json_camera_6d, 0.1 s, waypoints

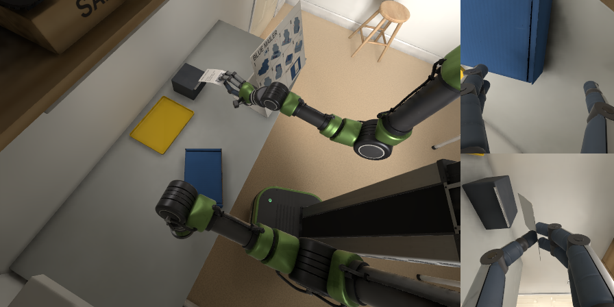R -25 -297 835, -79 -58 20, 6 -40 -91, 0, tips 0 -7 145, 12 5 147, -12 6 146. L -139 189 687, -10 4 99, 0 100 -4, 126, tips 0 75 145, 12 -74 147, -12 -74 147. Base. Camera 1617, 9 -38 -92
{"right": {"position": [-0.025, -0.297, 0.835], "rotation": [-0.607, 0.711, -0.355, 0.062, -0.403, -0.913], "gripper": 0.000, "thumb": [0.000, -0.007, 0.145], "index": [0.012, 0.005, 0.147], "middle": [-0.012, 0.006, 0.146]}, "left": {"position": [-0.139, 0.189, 0.687], "rotation": [0.995, -0.001, 0.098, 0.005, 0.999, -0.044], "gripper": 0.126, "thumb": [0.000, 0.075, 0.145], "index": [0.012, -0.074, 0.147], "middle": [-0.012, -0.074, 0.147]}, "base": [0.000, 0.000, 0.000]}

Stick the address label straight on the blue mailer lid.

{"right": {"position": [-0.040, -0.207, 0.794], "rotation": [-0.501, 0.778, -0.379, 0.047, -0.413, -0.909], "gripper": 0.000, "thumb": [0.000, 0.005, 0.139], "index": [0.012, -0.006, 0.142], "middle": [-0.012, -0.001, 0.143]}, "left": {"position": [-0.137, 0.187, 0.687], "rotation": [0.995, -0.003, 0.101, 0.008, 0.999, -0.045], "gripper": 0.125, "thumb": [0.000, 0.075, 0.145], "index": [0.012, -0.074, 0.147], "middle": [-0.012, -0.074, 0.147]}, "base": [0.000, 0.000, 0.000]}
